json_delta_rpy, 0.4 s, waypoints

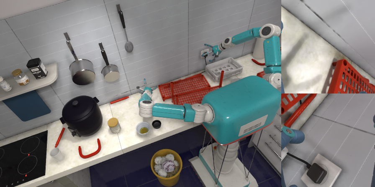R 592 -172 260, 54 49 -68, 81 -10 58, 126, tips 0 -48 120, 78 0 121, 0 97 107, -78 0 121. L 608 410 122, 79 -31 -52, 54 -3 84, 126, tips 0 98 105, 78 0 120, 0 -98 106, -78 0 121. Base. Camera -585 718 1297, 70 -14 -70, -35 -92 -17

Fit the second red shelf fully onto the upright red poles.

{"right": {"position": {"x": 0.4, "y": 11.4, "z": -13.6}, "rotation": {"roll": -13.9, "pitch": 1.4, "yaw": 9.3}, "thumb": {"thumb_x": 0.0, "thumb_y": -1.6, "thumb_z": 1.1}, "index": {"index_x": -0.5, "index_y": 0.0, "index_z": 0.3}, "middle": {"middle_x": 0.0, "middle_y": 1.2, "middle_z": -0.7}, "ring": {"ring_x": -0.6, "ring_y": 0.0, "ring_z": -0.3}}, "left": {"position": {"x": 23.5, "y": 2.0, "z": -0.7}, "rotation": {"roll": -5.5, "pitch": 10.3, "yaw": 12.4}, "thumb": {"thumb_x": 0.0, "thumb_y": -0.1, "thumb_z": 0.3}, "index": {"index_x": 0.1, "index_y": 0.0, "index_z": -0.1}, "middle": {"middle_x": 0.0, "middle_y": -0.1, "middle_z": -0.1}, "ring": {"ring_x": 0.7, "ring_y": 0.0, "ring_z": -0.2}}, "base": {"forward": -0.3, "left": 0.0, "turn_left": 0.0}}
